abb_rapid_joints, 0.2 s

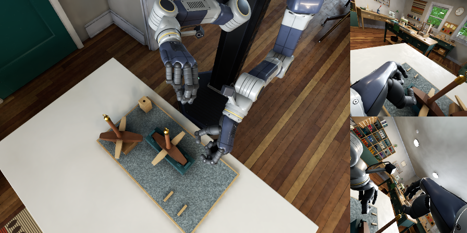R joints -70 59 71 100 16 -71 -85, 555 104 280, 64 42 -64, 24 68 69, 24, tips 15 27 124, 24 67 126, 6 66 125, -10 40 66, -22 40 59. L joints 29 15 -32 101 0 -52 77, 605 193 124, 62 -53 -57, -64 -76 1, 19, tips 17 -23 106, 17 -71 108, 6 -43 74, -10 -41 66, -21 -40 60. Torso joints 606. Base. Camera 781 251 733, -34 -27 -90, -58 81 -2
T_ROB_R: MoveAbsJ [-70.2,58.6,71.4,100.0,16.1,-71.4,-85.3], vmax, fine, tool0;
T_ROB_R: g_MoveTo 24.2;
T_ROB_R: Set_thumb [15.0,27.3,124.4];
T_ROB_R: Set_index [23.7,66.6,125.8];
T_ROB_R: Set_middle [5.9,66.5,125.1];
T_ROB_R: Set_ring [-9.9,40.2,66.0];
T_ROB_R: Set_little [-21.6,39.5,59.5];
T_ROB_L: MoveAbsJ [29.2,15.3,-32.3,101.1,-0.3,-51.8,76.8], vmax, fine, tool0;
T_ROB_L: g_MoveTo 18.8;
T_ROB_L: Set_thumb [16.9,-23.2,106.2];
T_ROB_L: Set_index [16.7,-70.6,108.0];
T_ROB_L: Set_middle [6.2,-43.3,73.9];
T_ROB_L: Set_ring [-9.8,-40.7,66.2];
T_ROB_L: Set_little [-21.1,-39.6,59.5];
Set_torso [605.6];
Set_base [0.0,0.0,0.0];

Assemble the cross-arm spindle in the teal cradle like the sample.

Stop;
